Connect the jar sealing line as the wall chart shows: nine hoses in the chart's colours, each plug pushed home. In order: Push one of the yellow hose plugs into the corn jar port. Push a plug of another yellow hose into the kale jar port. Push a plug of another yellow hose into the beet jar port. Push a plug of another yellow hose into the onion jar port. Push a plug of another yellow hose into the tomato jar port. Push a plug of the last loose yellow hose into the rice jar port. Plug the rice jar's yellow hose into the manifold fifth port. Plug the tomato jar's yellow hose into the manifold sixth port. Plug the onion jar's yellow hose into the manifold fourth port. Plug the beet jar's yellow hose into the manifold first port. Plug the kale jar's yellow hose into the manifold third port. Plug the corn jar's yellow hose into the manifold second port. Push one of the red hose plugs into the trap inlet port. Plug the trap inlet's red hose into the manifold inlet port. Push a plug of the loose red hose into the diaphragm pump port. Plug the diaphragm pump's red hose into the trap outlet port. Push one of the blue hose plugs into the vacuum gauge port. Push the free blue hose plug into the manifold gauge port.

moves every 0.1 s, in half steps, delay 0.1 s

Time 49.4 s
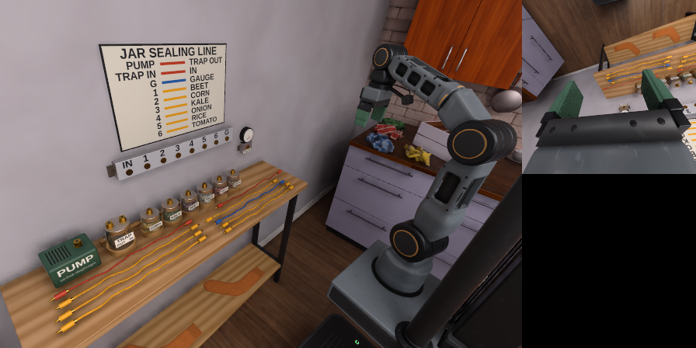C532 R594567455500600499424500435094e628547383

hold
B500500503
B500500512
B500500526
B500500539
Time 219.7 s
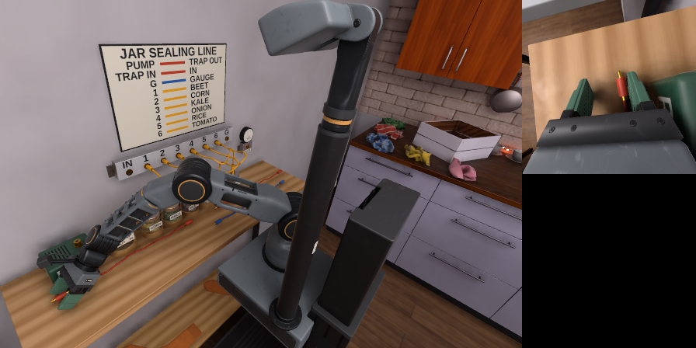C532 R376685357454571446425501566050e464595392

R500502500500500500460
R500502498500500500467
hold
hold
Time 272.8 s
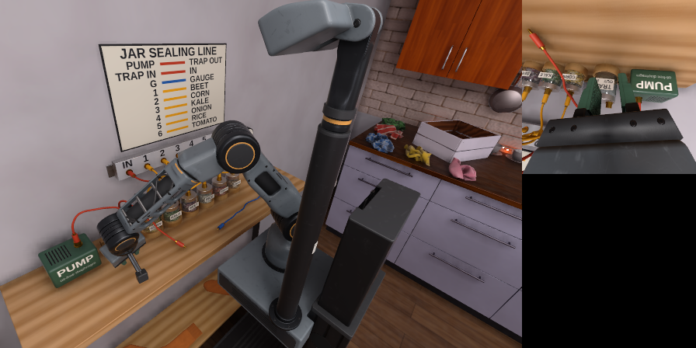C532 R419660381479589540444523420029e491564384

R590500540500472476500
R579502557500474478500
R564504573500474478500
R553508582500472478500
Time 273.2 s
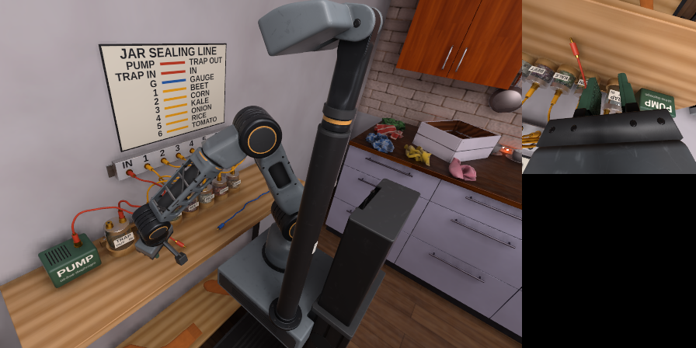C532 R438660390486592537466531411029e502556389

R544514587498476482500
R535518583499484486500
R524526566499490492500
R512532541
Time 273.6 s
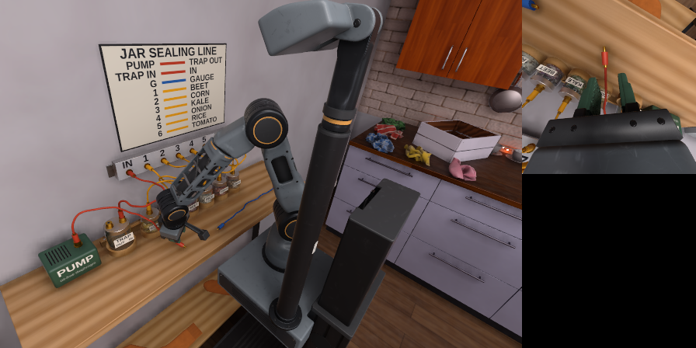C532 R446663408492594534484532407029e507553396

R504526518
R501512506
hold
hold
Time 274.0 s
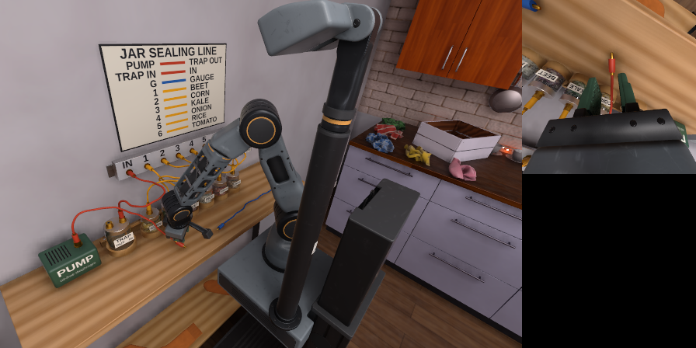C532 R447668411492594534485532406029e504554398

R500502500502502500500
R496516502502510498500
R495530506501520494500
R493538509501526492500
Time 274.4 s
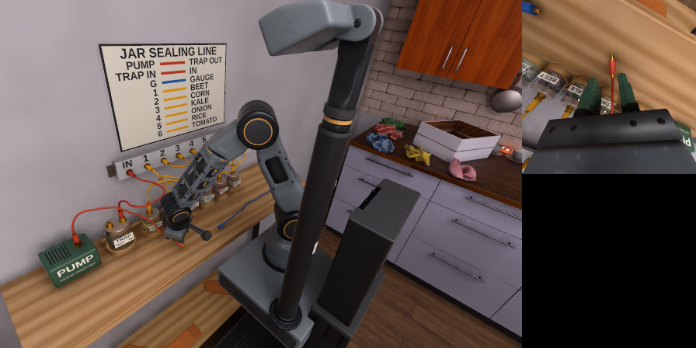C532 R447670412495594535481533408029e502555398

R495540508503528492500
R497544510502522496500
R497546512502512498500
R499538510500506498500
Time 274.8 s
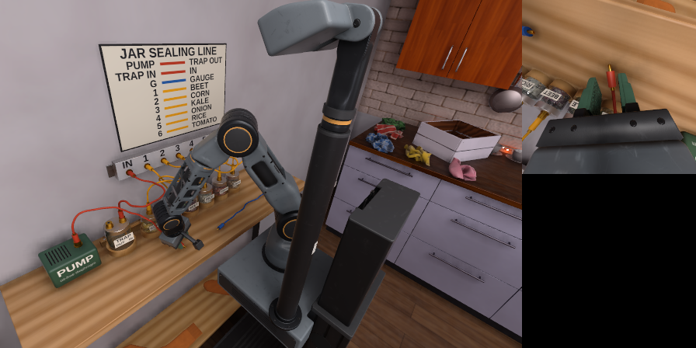C532 R446679414505593536467536413029e491561398

R501528506
R500514504
hold
hold
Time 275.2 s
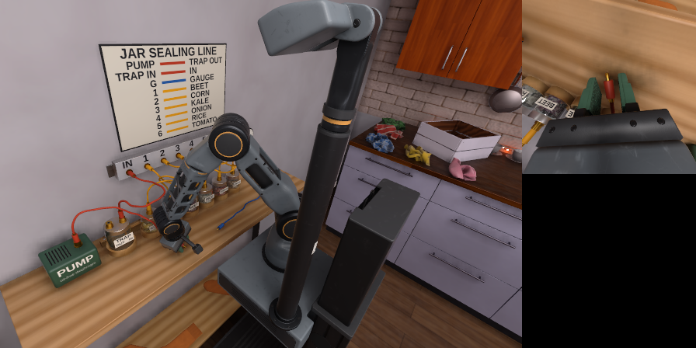C532 R446684415507593536466536413029e486565399

hold
R492488499505498508500
R484478499509496513500
R482486506512496517500
R483502512512496517500
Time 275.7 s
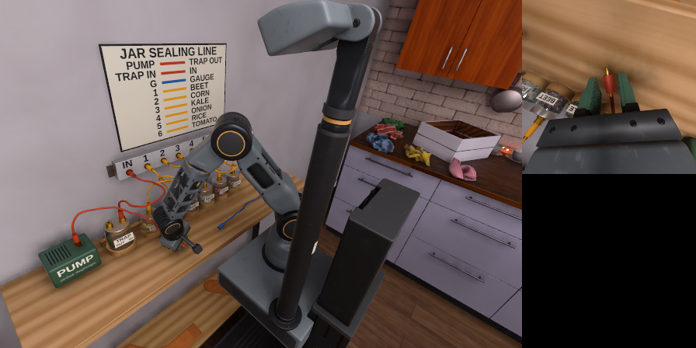C532 R444682415502592539465537414029e488564398

R489512509509496511500
R494516505
hold
R500502502
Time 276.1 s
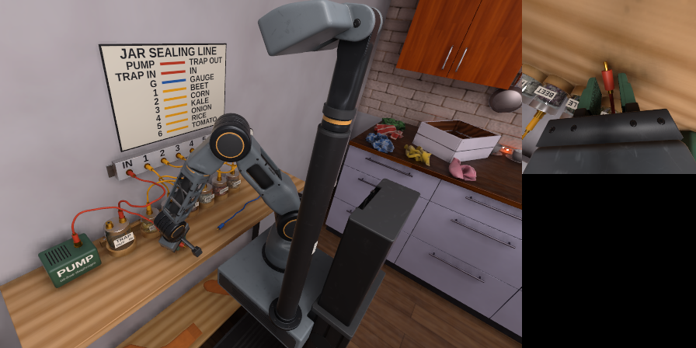C532 R442683417493589545464540416029e487565397

hold
hold
R500500500500500500470
hold
R500500500
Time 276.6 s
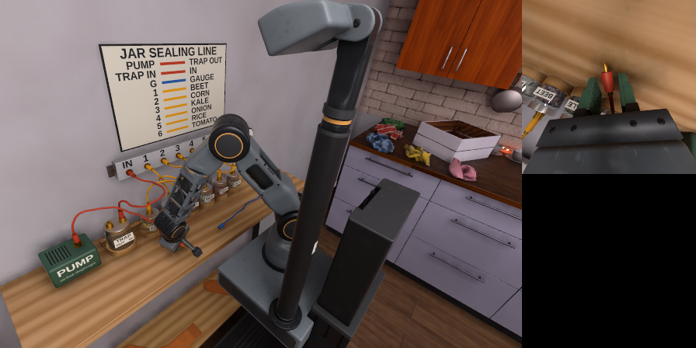C532 R442684417493589545464540416029e486565397

hold
hold
hold
R500498500
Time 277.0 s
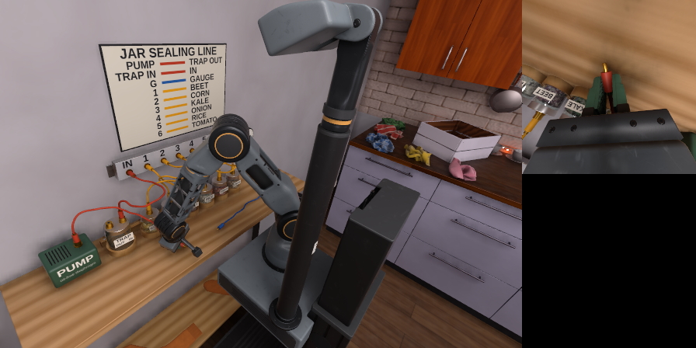C532 R442684417493589545464540416013e486565397

R501478490
R502460476500502502500
R502458450505502512500
R500468426510504519500
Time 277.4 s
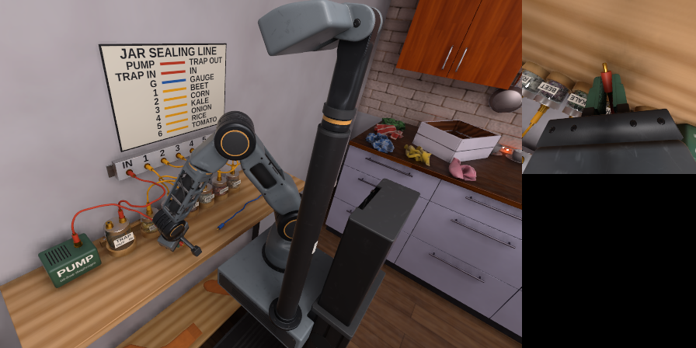C532 R442678413492589545462539416013e490562396

R493474418512506525500
R482474427513506531500
R461468449513504533500
R441460471511504533500
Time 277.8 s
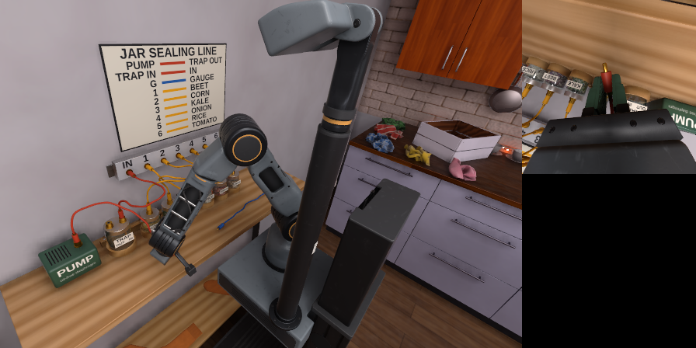C532 R439672397476581554451538421013e494560387

R431454494509504535500
R428452508507502536500
R427452516505502536500
R427454520505502536500
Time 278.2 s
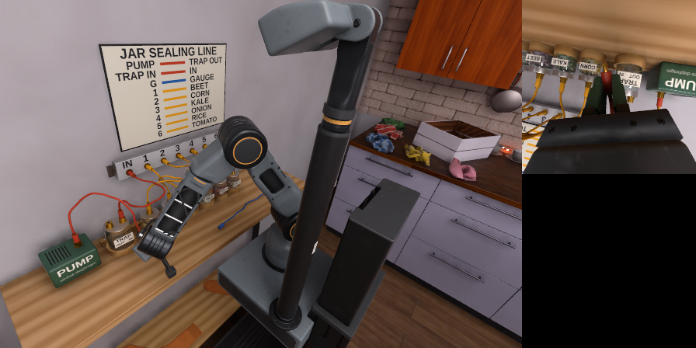C532 R424662396459569559441529425013e494561385

R430456522505500538500
R430454522503498538500
R428454524501498536500
R430456524499496534500
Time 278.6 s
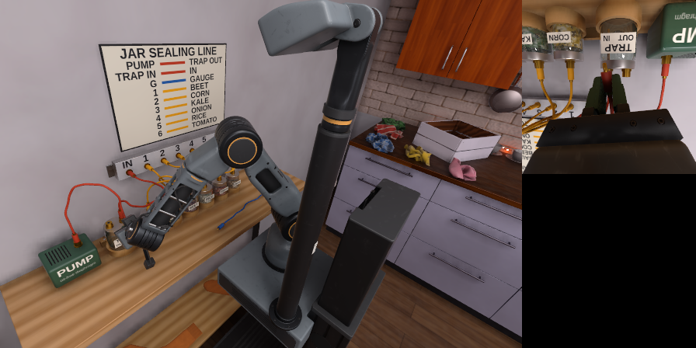C532 R409653401442554561435514426013e492562387

R430460524499496530500
R432466524500498522500
R446484523501498512500
R464500521
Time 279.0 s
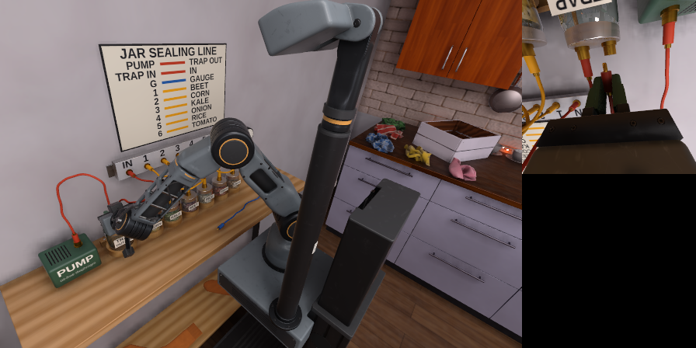C532 R394645406432542560434501425013e488565389

R483504512
R494502505
R500502500500500500500
hold
